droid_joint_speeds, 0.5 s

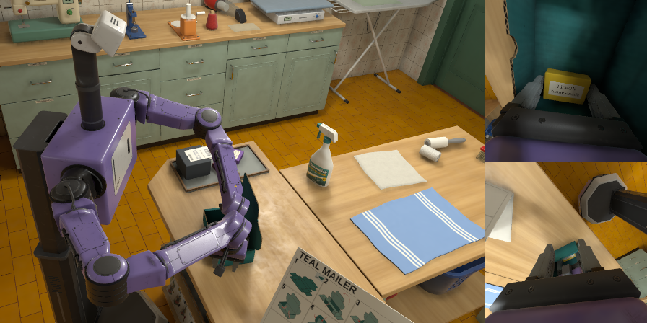R joints 97 61 81 106 -46 -96 -16, 481 -224 1036, -6 23 -97, -100 2 7, 46. L joints 82 8 74 77 -69 -85 23, 492 -27 875, 0 0 -100, 95 32 0, 85. Torso joints 824. Base. Camera 495 -1104 2111, 0 79 -62, 99 7 9

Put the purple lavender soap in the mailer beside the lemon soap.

[0.01, 0.00, 0.00, 0.00, 0.01, -0.01, 0.01, 0.51, 0.22, 0.11, 0.04, 0.22, 0.21, -0.14, 0.11, 0.10, -0.004, 0.000, 0.000, 0.000]
